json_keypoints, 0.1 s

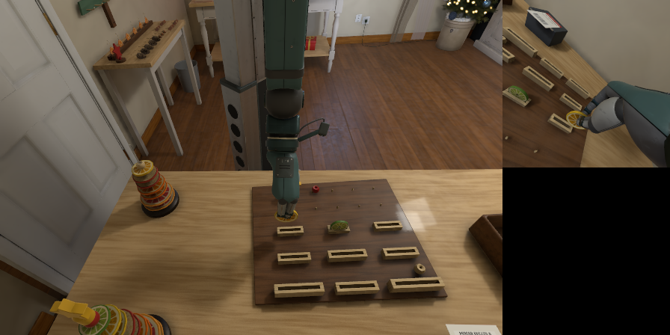R 391 -373 97, 0 -2 -100, 66 -75 2, 0, tips 15 41 124, 16 56 125, 6 44 68. Base. Camera 597 -621 564, -55 43 -71, 67 74 -7
{"arm": {"points": [391.1, -369.7, 217.0, 384.1, -365.1, 96.9, 397.3, -380.1, 97.2], "thumb": [15.1, 41.2, 124.1], "index": [16.3, 55.8, 125.2], "middle": [6.3, 44.0, 68.4]}, "base": [0.0, 0.0, 0.000]}

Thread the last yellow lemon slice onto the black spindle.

{"arm": {"points": [347.7, -390.3, 237.8, 359.4, -377.5, 118.6, 368.1, -395.5, 119.2], "thumb": [16.1, 51.5, 120.2], "index": [18.0, 45.0, 121.4], "middle": [6.3, 43.9, 65.7]}, "base": [-0.2, 0.0, 0.000]}
